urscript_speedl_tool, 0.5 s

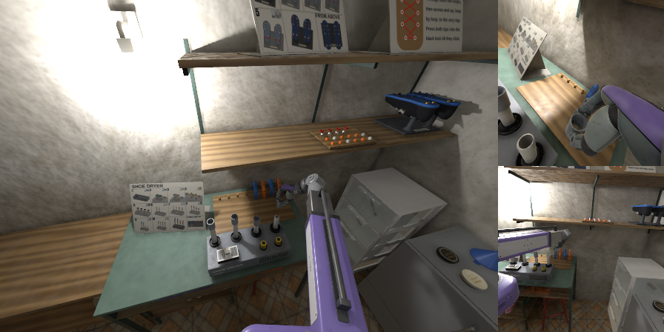R 172 703 613, -31 93 -19, -55 -1 84, 27, tips 15 23 122, 24 64 123, 7 65 123, -8 28 65, -17 31 57. Base. Camera 922, 0 60 80, 100 0 0

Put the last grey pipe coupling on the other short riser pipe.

speedl(in_tool([0.120, -0.082, 0.013, 0.10, -0.04, -0.27]), a=5)
rq_move(224)
set_thumb([0.000, 0.000, 0.000])
set_index([0.000, 0.000, 0.000])
set_middle([0.000, 0.000, 0.000])
set_ring([0.000, 0.000, 0.000])
set_little([0.000, 0.000, 0.000])
set_base([0.000, 0.000, 0.000])
